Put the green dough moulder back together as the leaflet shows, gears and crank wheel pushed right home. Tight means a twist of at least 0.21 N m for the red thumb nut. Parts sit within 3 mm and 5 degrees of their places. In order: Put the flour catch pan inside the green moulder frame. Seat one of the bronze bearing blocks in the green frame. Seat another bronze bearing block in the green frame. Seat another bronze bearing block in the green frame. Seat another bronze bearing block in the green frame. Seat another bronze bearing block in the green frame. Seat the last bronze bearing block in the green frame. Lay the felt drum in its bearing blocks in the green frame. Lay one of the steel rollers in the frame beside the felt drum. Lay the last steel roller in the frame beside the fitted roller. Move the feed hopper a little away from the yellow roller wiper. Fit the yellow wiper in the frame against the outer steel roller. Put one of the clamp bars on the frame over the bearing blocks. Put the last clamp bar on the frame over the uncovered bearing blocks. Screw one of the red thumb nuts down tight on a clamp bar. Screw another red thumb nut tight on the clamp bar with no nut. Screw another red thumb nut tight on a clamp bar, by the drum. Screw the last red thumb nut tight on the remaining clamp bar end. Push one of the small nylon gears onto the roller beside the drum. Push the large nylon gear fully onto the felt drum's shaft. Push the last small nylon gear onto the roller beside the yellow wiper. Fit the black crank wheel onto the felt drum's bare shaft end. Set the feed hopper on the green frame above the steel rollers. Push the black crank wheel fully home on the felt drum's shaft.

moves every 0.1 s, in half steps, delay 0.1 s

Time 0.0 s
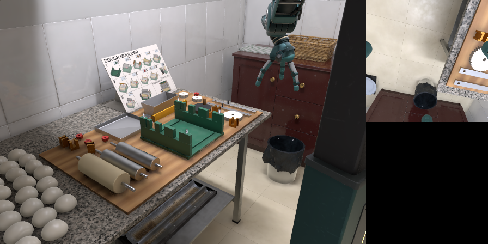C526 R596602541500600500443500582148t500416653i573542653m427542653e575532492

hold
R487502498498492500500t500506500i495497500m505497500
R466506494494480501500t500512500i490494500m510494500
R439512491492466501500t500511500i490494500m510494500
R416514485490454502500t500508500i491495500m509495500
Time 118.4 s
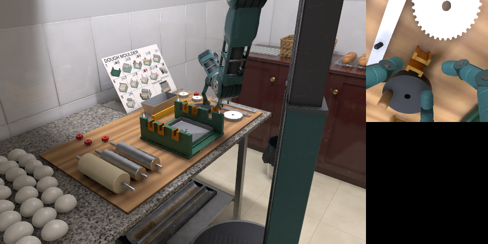C526 R537642587502600502435502424051t500456652i525515654m475515654e539593509

Ri490494499m511494499
Ri489494498m511494498
hold
hold
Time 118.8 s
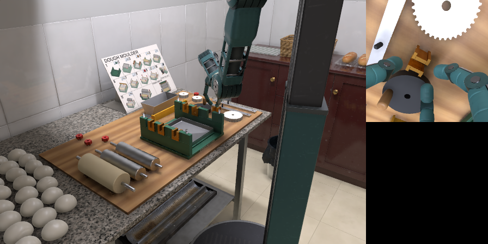C526 R537642587502600502435502424033t500456652i513508653m487508653e539593509

hold
hold
R500510500500498500500
R500522500
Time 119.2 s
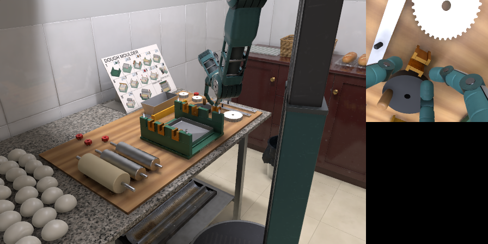C526 R537642587502600502435502424029t500456652i511506653m489506653e539593509

R500532498498496502500
R500538498
R500540500500498500500
R500536500
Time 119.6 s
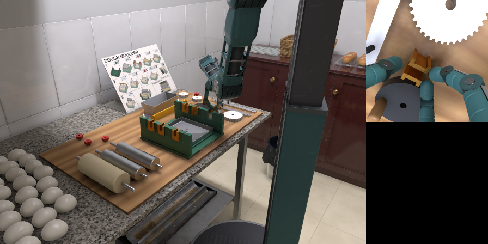C526 R537649587500600501437501422029t500456652i511506653m489506653e539593508

R498526500
R498518500
R500510500
hold
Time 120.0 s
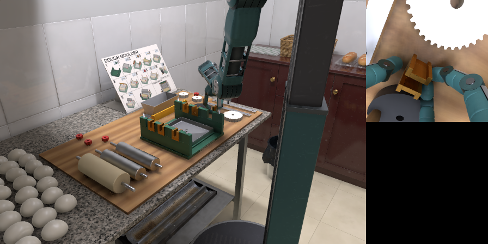C526 R537655587501600501437501422029t500456652i511506653m489506653e539593508

hold
hold
Rt500516501
hold
Rt500515500
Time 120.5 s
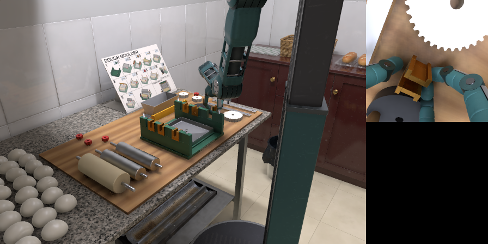C526 R537655587501600501437502422026t500460653i511506653m489506653e539593508

Rt500517497
Rt500522494i499499499m501499499
Rt500525492i498499498m502499498
Rt500527489i497498498m503498498
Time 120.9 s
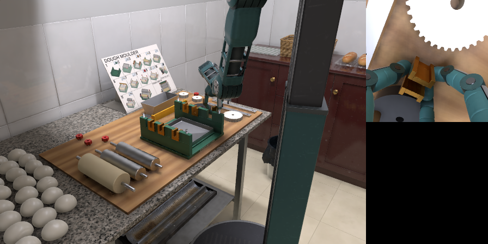C526 R537655587501600501437502422022t500469655i512507653m488507653e539593508

Rt500528487i495497497m504497497
Rt500528487i494496497m506497497
hold
hold
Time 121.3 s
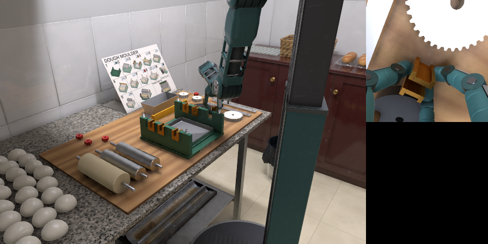C526 R537655587501600501437502422022t500469654i512507653m488507653e539593508

R500486500
R504472499500502500500
R514454497500506500500
R528440495500510500500
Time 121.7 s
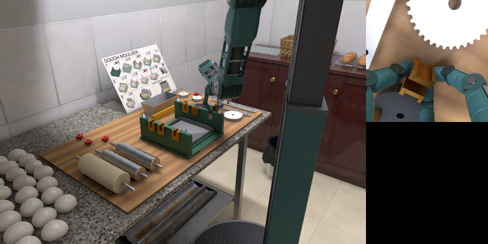C526 R537652587501600501437502423022t500469654i512507653m488507653e539593508

R547430489500518500500
R563428486500524500500
R570428483500526500500
R574428480500528500500
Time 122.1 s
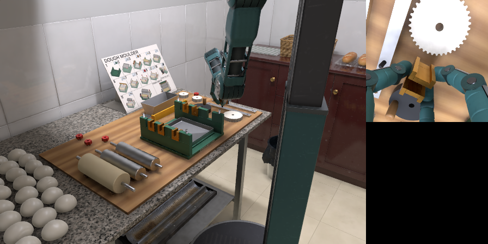C526 R548637585501600502426502433022t500469654i512507653m488507653e542594508

R574430480500528500500
R568434481500524498500
R556446483498520498500
R540460486498516498500
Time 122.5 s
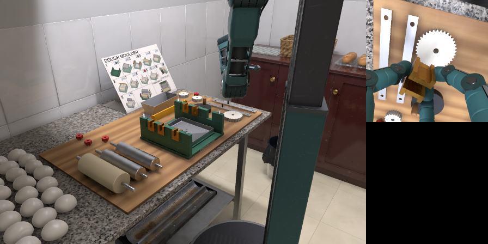C526 R562624581501600502416502446022t500469654i512507653m488507653e545593510

R523478492
hold
R500498500500500500500
hold
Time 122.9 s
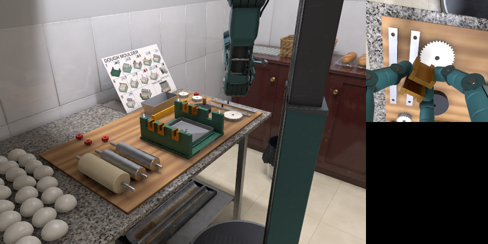C526 R567619579501600501412502452022t500469654i512507653m488507653e547592512

B499500500
R500500500 B492500502
B480500504
B465500506
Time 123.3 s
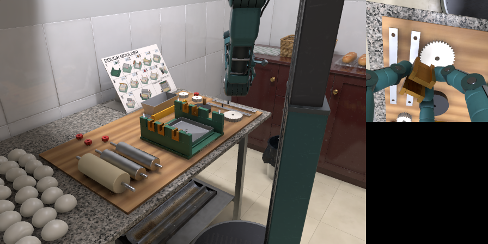C526 R568619579502600501412502452022t500469654i512507653m488507653e548592511

B452500508
B444500511
B440499512
B439499513
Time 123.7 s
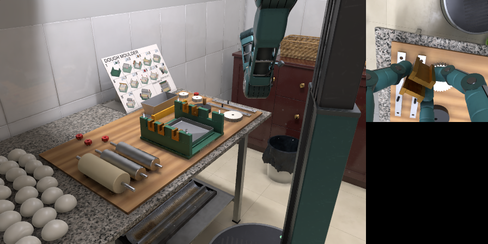C526 R586619572501600501414502450022t500469654i512507653m488507653e565592506

B443499510
B451500508
B462500507
B476500505
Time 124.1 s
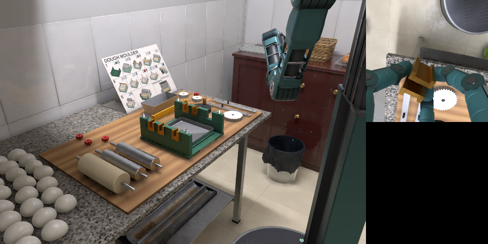C526 R607619566501600501415501447022t500469654i512507653m488507653e590592498

hold
hold
hold
hold
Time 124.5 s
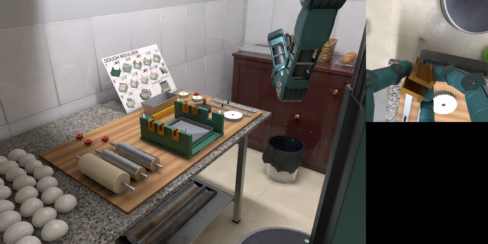C526 R608619566501600501416502446022t500469654i512507653m488507653e593592497

hold
hold
B501500503
B505500512
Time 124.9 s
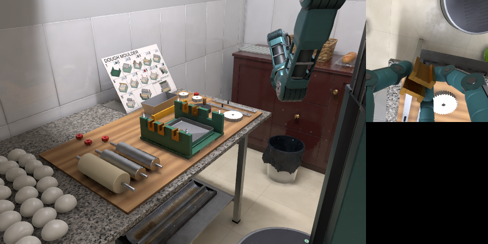C526 R608619566501600501416501446022t500469654i512507653m488507653e592592498

B511500525
B517501538
R494498499 B521501549
B525501558
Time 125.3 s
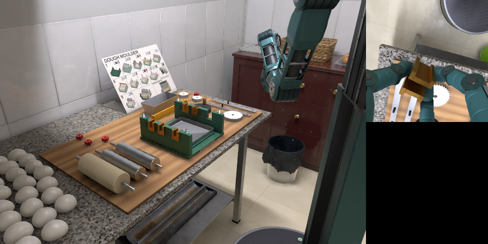C526 R595619566501600501420501440022t500469654i512507653m488507653e586592497

B528502566
B531502573
B533502576
B534502578
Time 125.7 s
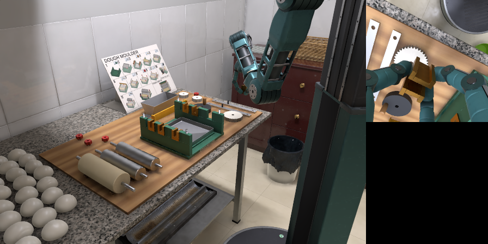C526 R562619562501600501434502425022t500469654i512507653m488507653e568592493

B534503579
B533502577
B532502571
B529502566
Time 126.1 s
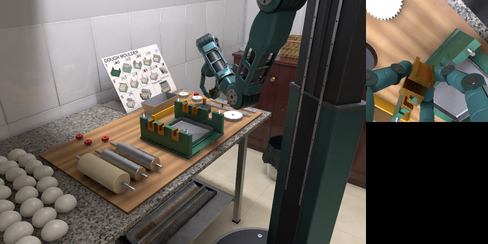C526 R526619550501600502453502412022t500469654i512507653m488507653e548592484

B526502559
B521501548
B516501536
B511501525
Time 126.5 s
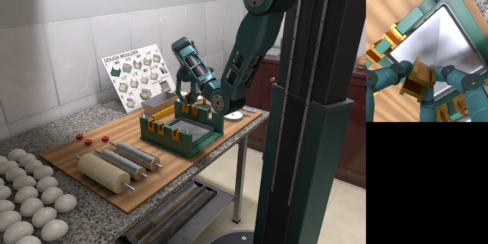C526 R503619536501600502468502405022t500469654i512507653m488507653e534592474

B506500513
R505500503
hold
hold
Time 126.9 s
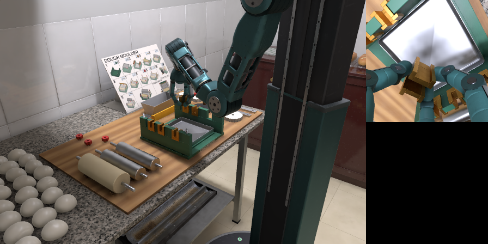C526 R498619533500600502471502404022t500469654i512507653m488507653e531592471

hold
hold
R517502503500508500500
R538504509500516500500
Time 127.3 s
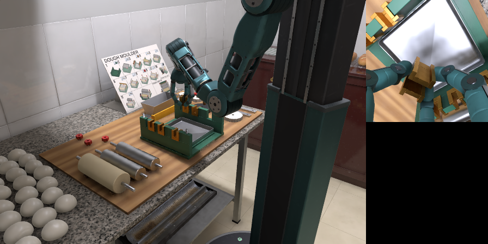C526 R500619533500600502469502405022t500469654i512507653m488507653e532592471

R558506515500524500500
R571508519500530500500
R579510520500534500500
R577510518502534498500
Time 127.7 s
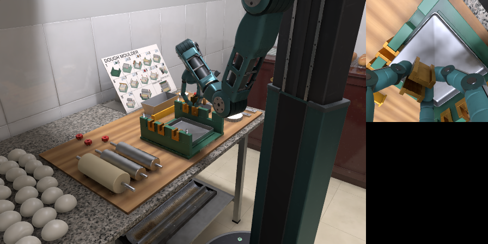C526 R514621537500600501450501413022t500469654i512507653m488507653e536593471

R564506514502528498500
R547504509500520498500
R525502505
hold
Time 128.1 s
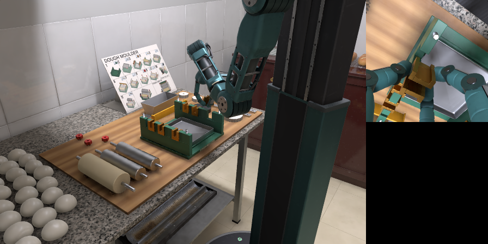C526 R524622539501600501438501422022t500469654i512507653m488507653e539594472

R502498500502500500500
hold
hold
hold
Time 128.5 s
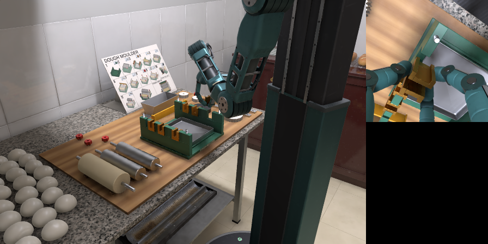C526 R525622539501600502438502422022t500469654i512507653m488507653e539594471

R500502500
R500504500
R500506498
R500508498
R502508500500502500500
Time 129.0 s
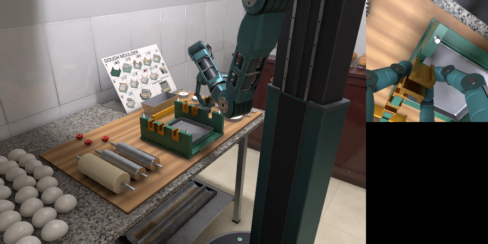C526 R525624539501600502438502422022t500469654i512507653m488507653e540594471

R502510500
R502510500
R502510500502500498500
R502508500
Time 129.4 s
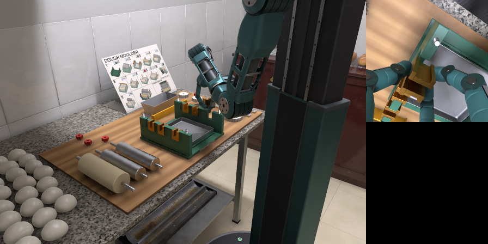C526 R525626539501600502437502423022t500469654i512507653m488507653e540594470

R502510498
R502510500
R500510500
R500508500
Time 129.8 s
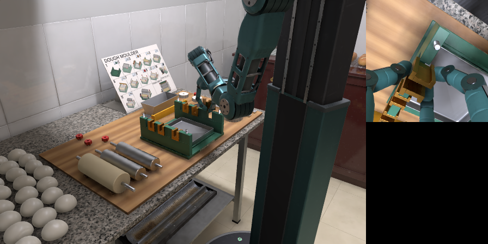C526 R525628539502600502437503422022t500469654i512507653m488507653e540595469

R500508500
R500510500
R500510498
R500510498
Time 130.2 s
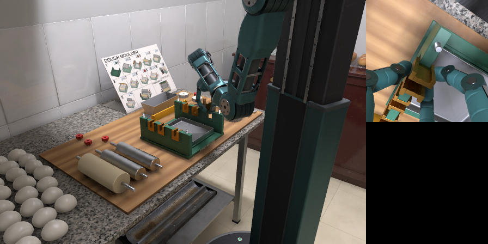C526 R525631539502600502437503423022t500469654i512507653m488507653e541595468

R500510500
R502510500
R502508500
R500510500
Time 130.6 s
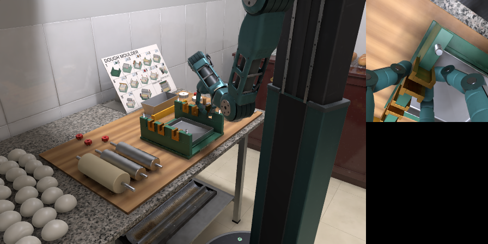C526 R525633539502600502437503423022t500469654i512507653m488507653e541595468

R500510498
R500510498
R500508500
R502508500
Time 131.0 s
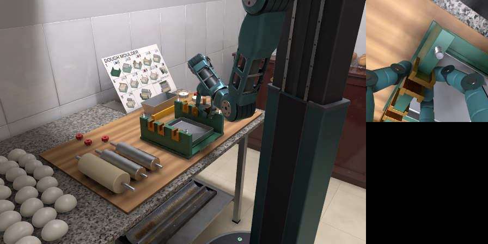C526 R525635539502600502437503422022t500469654i512507653m488507653e541595467

R502510500
R500510500
R500508500
R500506500
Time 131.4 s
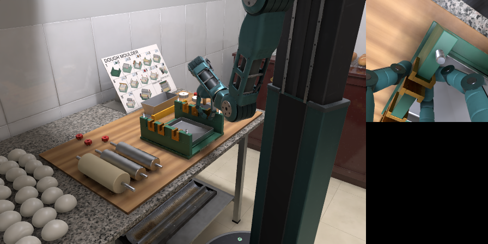C526 R525637539502600502437503423022t500469654i512507653m488507653e541595467

R500504500
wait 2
R500500500t500504499i499499500m501499500
Rt500501500i499500500m501500500
R502490498t500501500i501500500m499500500
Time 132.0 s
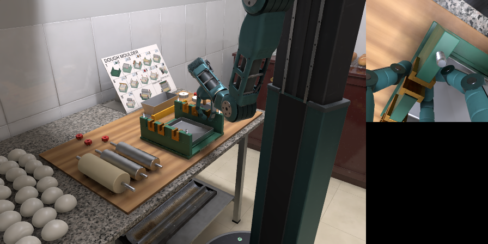C526 R525638539502600502437503423022t500469654i512507653m488507653e542595467

R502480500t500500499i501501500m499501500
R500466502t500500499i502501500m498501500
R500460500t500499499i502501499m498501499
R500464500t500496500i506504499m494504499
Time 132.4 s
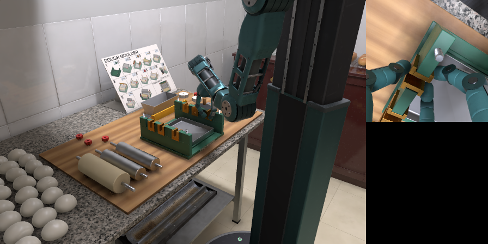C526 R525634539502600502437503423026t500467654i514508653m486508653e541595467

R500474500t500492499i517510499m484510499
R500484500t500490499i518510500m483510500
Rt500495499i512507500
Rt500500499
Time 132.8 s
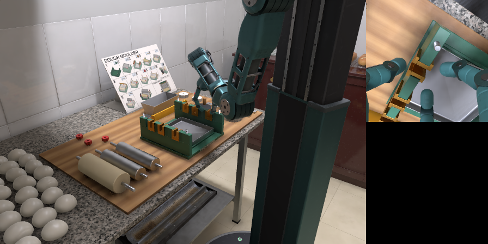C526 R525628539502600503437503423052t500459653i527516652m473516652e540595469

Rt500504500
R498500498500502502500t500499500i505503500m495503500
R484492493504510509500t500492500i509505500m491505500
R469482486506520519500t500486500i513508500m487507500
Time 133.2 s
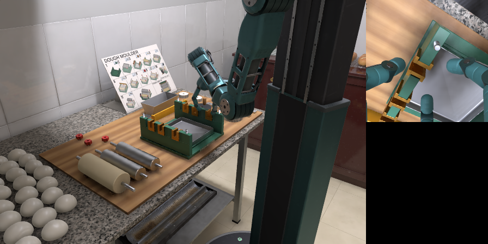C526 R525628539501600503436503423065t500458653i535520652m465520652e540595469

R450474475510532531500t500483500i515509500m485509500
R437472467512540541500t500483500i516509500m484509500
R430474462511544547500t500490500
R426476463507546549500
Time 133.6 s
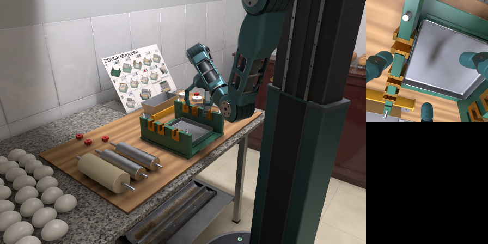C526 R513623534478597513420490441106t500437653i553530653m447530653e541596464

R423478462506548552500
R423480462504548552500
R425482461502548553500
R427482459499548551500
